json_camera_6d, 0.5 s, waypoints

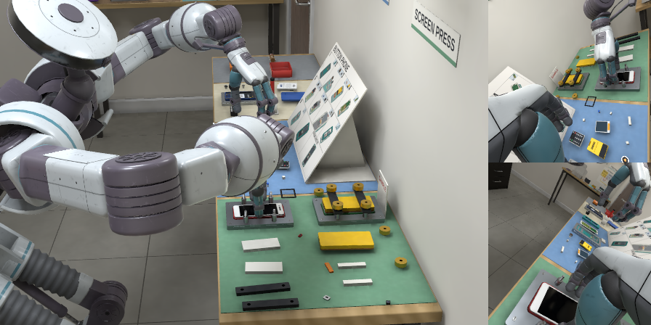R 33 95 1576, 2 89 45, -4 -45 89, 54, tips 21 21 153, 30 95 155, 6 96 155. L 15 -143 1785, 2 89 45, -74 -29 61, 69, tips 21 -13 153, 30 -103 155, 6 -103 154. Camera 838, -2 -89 -45
{"right": {"position": [0.033, 0.095, 1.576], "rotation": [-0.999, 0.039, -0.029, -0.044, -0.451, 0.892], "gripper": 0.054, "thumb": [0.021, 0.021, 0.153], "index": [0.030, 0.095, 0.155], "middle": [0.006, 0.096, 0.155]}, "left": {"position": [0.015, -0.143, 1.785], "rotation": [-0.672, 0.342, -0.657, -0.740, -0.292, 0.606], "gripper": 0.069, "thumb": [0.021, -0.013, 0.153], "index": [0.030, -0.103, 0.155], "middle": [0.006, -0.103, 0.154]}}

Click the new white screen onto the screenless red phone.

{"right": {"position": [0.033, 0.095, 1.576], "rotation": [-0.999, 0.040, -0.029, -0.044, -0.450, 0.892], "gripper": 0.027, "thumb": [0.021, 0.033, 0.153], "index": [0.030, 0.081, 0.155], "middle": [0.006, 0.081, 0.155]}, "left": {"position": [0.015, -0.143, 1.785], "rotation": [-0.672, 0.342, -0.657, -0.740, -0.292, 0.606], "gripper": 0.070, "thumb": [0.021, -0.013, 0.153], "index": [0.030, -0.104, 0.155], "middle": [0.006, -0.103, 0.154]}}
